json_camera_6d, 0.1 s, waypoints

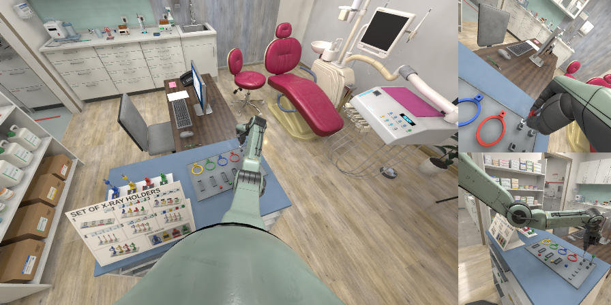R 75 -76 1042, 0 64 77, -37 -72 59, 0, tips 19 42 149, 21 70 151, 8 52 83, -13 48 74. Base. Camera 871, 0 -64 -77
{"arm": {"position": [0.075, -0.076, 1.042], "rotation": [-0.930, 0.280, -0.236, -0.367, -0.720, 0.590], "gripper": 0.000, "thumb": [0.019, 0.042, 0.149], "index": [0.021, 0.070, 0.151], "middle": [0.008, 0.052, 0.083], "ring": [-0.013, 0.048, 0.074]}, "base": [0.000, 0.000, 0.000]}

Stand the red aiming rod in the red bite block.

{"arm": {"position": [0.033, -0.074, 1.017], "rotation": [-0.884, 0.357, -0.302, -0.467, -0.681, 0.564], "gripper": 0.000, "thumb": [0.020, 0.050, 0.147], "index": [0.022, 0.062, 0.148], "middle": [0.008, 0.052, 0.079], "ring": [-0.013, 0.048, 0.072]}, "base": [0.000, 0.000, -0.001]}
